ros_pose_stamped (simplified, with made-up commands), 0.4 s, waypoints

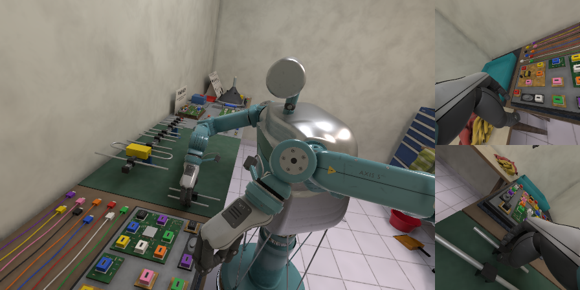R 438 63 809, 1 0 -100, 32 95 0, 16, tips 15 31 125, 24 61 126, 7 62 126. L 385 471 1016, 0 0 -100, -86 -50 0, 21, tips 15 -22 124, 15 -72 125, 7 -43 74. Base. Camera 451 733 1376, -12 -89 -44, -99 7 14
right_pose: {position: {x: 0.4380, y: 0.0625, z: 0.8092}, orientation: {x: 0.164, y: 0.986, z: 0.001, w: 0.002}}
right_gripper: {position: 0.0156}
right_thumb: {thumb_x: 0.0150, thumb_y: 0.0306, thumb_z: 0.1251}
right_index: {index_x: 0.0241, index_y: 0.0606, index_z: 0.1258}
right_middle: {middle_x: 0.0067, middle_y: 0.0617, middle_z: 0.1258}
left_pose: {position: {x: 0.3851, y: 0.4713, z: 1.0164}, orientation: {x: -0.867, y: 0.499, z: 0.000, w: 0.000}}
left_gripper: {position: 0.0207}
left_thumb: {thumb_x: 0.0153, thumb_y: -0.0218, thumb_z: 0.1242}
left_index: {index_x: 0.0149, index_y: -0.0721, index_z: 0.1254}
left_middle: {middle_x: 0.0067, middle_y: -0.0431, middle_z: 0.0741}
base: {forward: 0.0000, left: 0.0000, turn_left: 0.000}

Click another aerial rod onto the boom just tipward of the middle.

right_pose: {position: {x: 0.4380, y: 0.0624, z: 0.8099}, orientation: {x: 0.164, y: 0.986, z: 0.001, w: 0.002}}
right_gripper: {position: 0.0002}
right_thumb: {thumb_x: 0.0180, thumb_y: 0.0551, thumb_z: 0.1157}
right_index: {index_x: 0.0216, index_y: 0.0507, index_z: 0.1213}
right_middle: {middle_x: 0.0056, middle_y: 0.0510, middle_z: 0.1205}
left_pose: {position: {x: 0.3852, y: 0.4715, z: 1.0161}, orientation: {x: -0.867, y: 0.499, z: 0.000, w: 0.000}}
left_gripper: {position: 0.0206}
left_thumb: {thumb_x: 0.0155, thumb_y: -0.0220, thumb_z: 0.1242}
left_index: {index_x: 0.0150, index_y: -0.0722, index_z: 0.1257}
left_middle: {middle_x: 0.0066, middle_y: -0.0432, middle_z: 0.0736}
base: {forward: 0.0000, left: -0.0001, turn_left: 0.000}
